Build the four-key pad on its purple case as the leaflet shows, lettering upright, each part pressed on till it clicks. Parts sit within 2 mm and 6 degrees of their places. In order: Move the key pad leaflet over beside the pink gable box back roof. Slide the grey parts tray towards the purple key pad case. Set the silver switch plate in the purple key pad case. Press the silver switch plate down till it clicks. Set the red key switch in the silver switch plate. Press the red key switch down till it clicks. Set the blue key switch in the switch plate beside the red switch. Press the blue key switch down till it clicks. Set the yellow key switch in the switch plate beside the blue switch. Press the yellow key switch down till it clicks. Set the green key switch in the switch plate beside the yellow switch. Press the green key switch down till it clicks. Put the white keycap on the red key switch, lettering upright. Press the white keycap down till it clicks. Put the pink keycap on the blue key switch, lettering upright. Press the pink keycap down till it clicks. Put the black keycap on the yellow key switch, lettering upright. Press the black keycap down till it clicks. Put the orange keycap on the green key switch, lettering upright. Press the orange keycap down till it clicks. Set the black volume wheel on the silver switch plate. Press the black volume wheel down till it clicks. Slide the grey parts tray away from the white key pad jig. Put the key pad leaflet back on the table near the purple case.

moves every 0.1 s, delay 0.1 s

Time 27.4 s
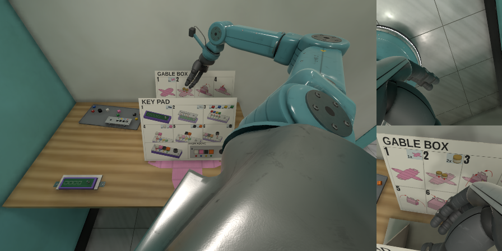C548 R499596394440569458519563576025t515527624i521566625m504567626e574545341 L426680203463524590489403521096t515512623i521394624m504394625e471593125 E442548

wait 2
B501500500
B505502502
B513506505
B522510509
B531513513
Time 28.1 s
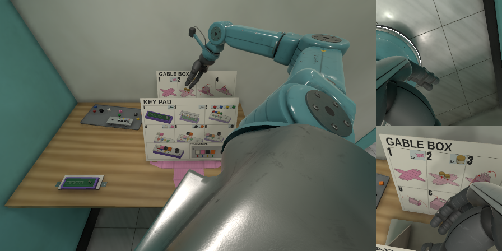C548 R499596394440568458519563576025t515527624i521566625m504567626e573545341 L426680203463523590489403521096t515512623i521394624m504394625e471593125 E442548

B539516516
B545519518
B551522520
B555525522
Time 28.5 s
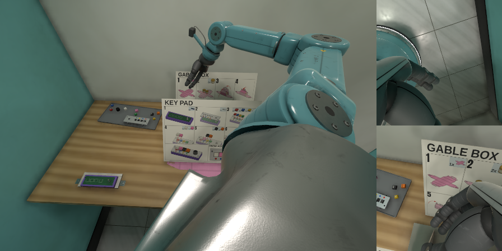C548 R499597394440568458519563575025t515527624i521566625m504567626e573545341 L426680203463524590489403521096t515512623i521394624m504394625e471593125 E442548

B558526524
B560526525
B561526525
B560526524
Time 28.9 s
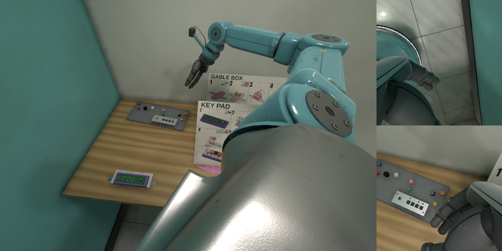C548 R499596394440569458519563576025t515527624i521566625m504567626e574545341 L426680203463524590489403521096t515512623i521394624m504394625e471593125 E442548

B557526523
B553524522
B548521520
B543518517
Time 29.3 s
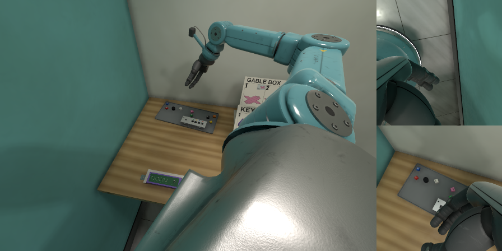C548 R499596394440569458519563575025t515527624i521566625m504567626e574545341 L427680203463524590489403521096t515512623i521394624m504394625e472593125 E442548

B536515515
B528512512
B519509508
B511505504
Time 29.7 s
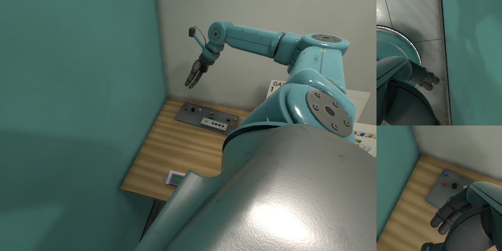C548 R499597394440569458519563575025t515527624i521566625m504567626e574545341 L427680203463524590488403521096t515512623i521394624m504394625e472593125 E442548

hold
hold
hold
hold
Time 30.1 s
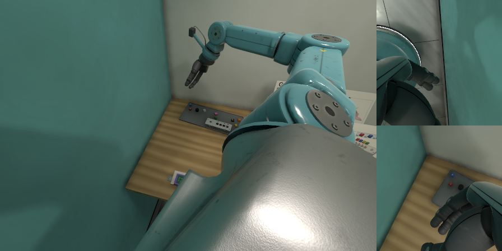C548 R499597394440569458519563575025t515527624i521566625m504567626e574545341 L426680203463524590489403521096t515512623i521394624m504394625e471593125 E442548

hold
hold
hold
hold
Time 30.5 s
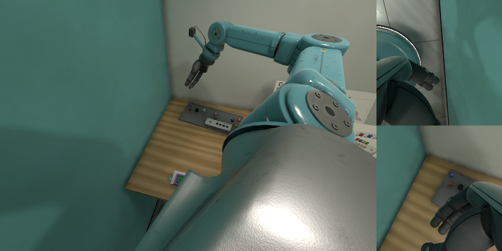C548 R499596394440569458519563575025t515527624i521566625m504567626e574545341 L426680203463524590489403521096t515512623i521394624m504394625e471593125 E442548

Rt500497501i500505502m500497498
Rt500486502i499517503m501486487
Rt500472501i496530501m502478470
Rt500468499i495531497m502482459
Rt500475497i496521496m501494468
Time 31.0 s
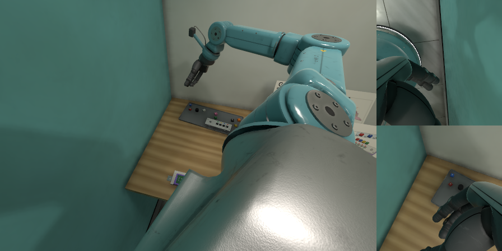C548 R499596394440569458519563575040t515513626i520585628m505551610e574545341 L426680203463524590489403521096t515512623i521394624m504394625e471593125 E442548

Rm501499484
Rm500499494
Rm500499495
Rm500500496
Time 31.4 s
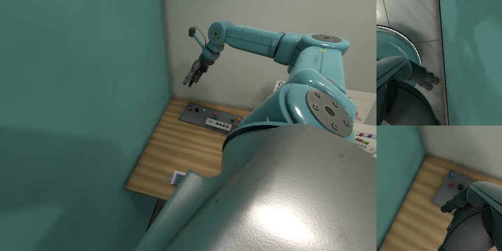C548 R499596394440569458519563576070t515489623i516603625m506543578e574545341 L426680203463524590489403521096t515512623i521394624m504394625e471593125 E442548

hold
R498501501t500507501i499496501
R485506505503497502500t500512501i499491501
R470513509506494505500t500515501i499488501
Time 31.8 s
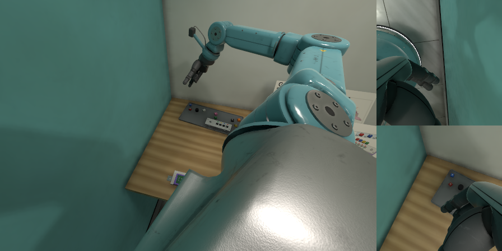C548 R499597394440569458519563576068t515490624i515602625m506543575e573545341 L426680203463524590489403521096t515512623i521394624m504394625e471593125 E442548

R457525508506493509500t500513500i500493499
R451536503505493511500t500512500
R452545496505494513500t500513500i500495499
R459550491505496514500t500513500i500490500
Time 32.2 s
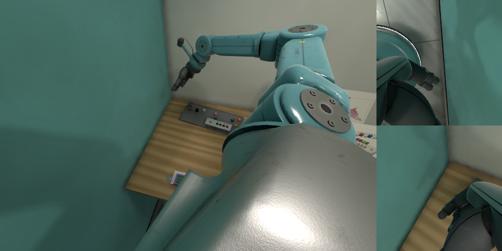C548 R482607397437565457504558581044t515507624i515589626m506543574e563542348 L426680203463524590489403521096t515512623i521394624m504394625e471593125 E442548

R471549490505500513500t500511500i500489500
R482544491505502511500t500509500i500489500
R493537493505504509500t500508500i500488500
R499531495505505507500t500501500i500493500
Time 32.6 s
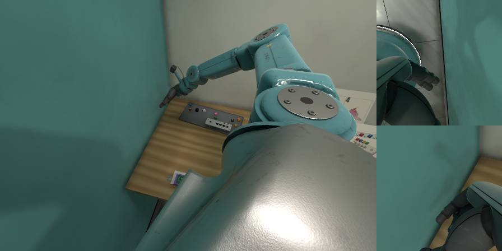C548 R468626393427555459492552585024t515521624i515578626m506543574e551546352 L426680203463524590489403521096t515512623i521394624m504394625e472593125 E442548

R503526498505505505500t501510497i501487497m500500498
R506522499506505503500t500501500i500496500m500501500
R508520499506505502500t501505499i501494499m500501500
R510518500505505502500t502517495i503482494m500500498
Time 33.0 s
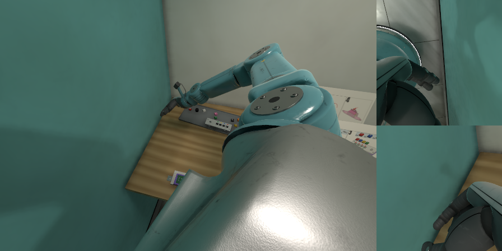C548 R468638392421552469494545589010t515529623i516565624m506543573e552557350 L426680203463524590489403521096t515512623i521394624m504394625e472593125 E442548

R514519502506506502500t500500501i500499500m500500501
R520520503509508500500t501510497i501491497m500500499
R532522506512510498500t499491503i498511504m500500502e519521482
R543524510515513495500e518516483
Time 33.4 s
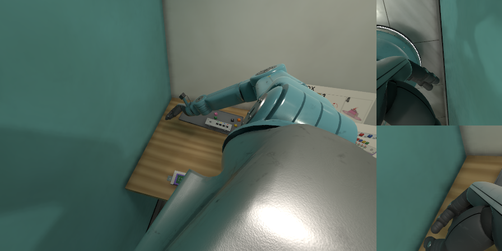C548 R474646393418554481502535593001t516535623i517558623m506544573e558568344 L426680203463524590489403521096t515512623i521394624m504394625e471593125 E442548

R555524512518515492500t499491502
R561522511517516488500i499503500
R559516510515514486500
R556512508512513485500
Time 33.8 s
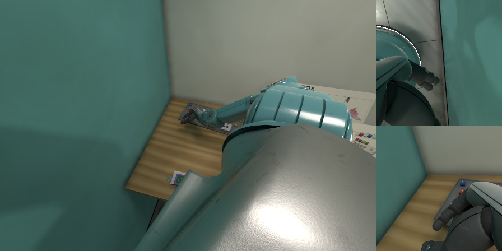C548 R496656398424564511524511596011t515528624i515565626m506544575e565572339 L426681203463524590489403521096t515512623i521394624m504394625e471593125 E442548

R546508506509510488500e508498496
R532505503506507491500
R517503501503504495500
R506501501
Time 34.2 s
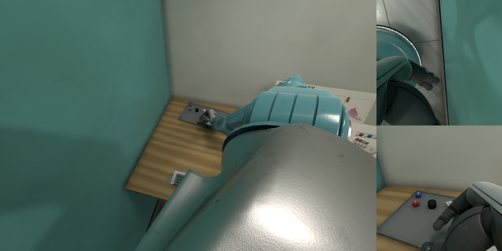C548 R516660402439573531538492592012t515528624i515565625m506544575e568571337 L426680203463524590489403521096t515512623i521394624m504394625e471593125 E442548

hold
hold
hold
R497503501
R494506502
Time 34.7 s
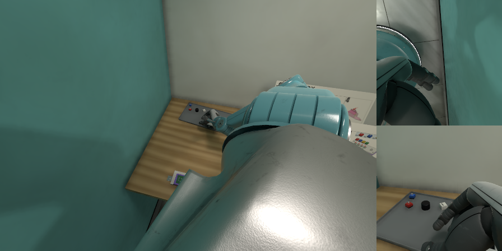C548 R518660402441574532539491592012t515528624i515565625m506544575e569570337 L426680203463524590489403521096t515512623i521394624m504394625e471593125 E442548

R492510503
R491511504
R491513504499500499500
R492514504
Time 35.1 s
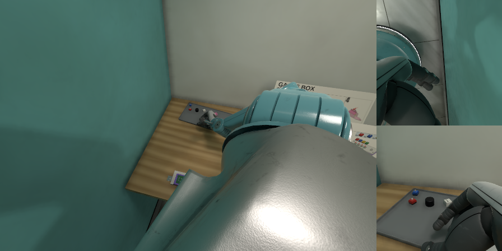C548 R515664403441574532539491592012t515528624i515565625m506544575e566576336 L426681203463524590489403521096t515512623i521394624m504394625e471593125 E442548

R494514503500501500500
R497513502
R498509501
R500506500
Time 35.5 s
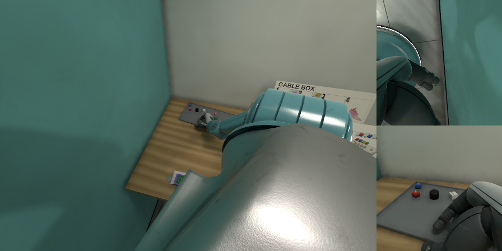C548 R512670405441574532540492591012t515528624i515565625m506544575e562583333 L426681203463524590489403521096t515512623i521394624m504394625e471593125 E442548

R500503500
hold
hold
Rt500505500i500496500
hold
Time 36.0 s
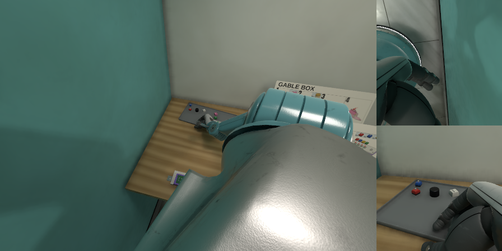C548 R512671405441574533540491591011t515528624i515565625m506544575e561584333 L426681203463524590489403521096t515512623i521394624m504394625e471593125 E442548

Ri500496500
Rt500504500i501495500
Ri501495500
Rt499503500i500495500
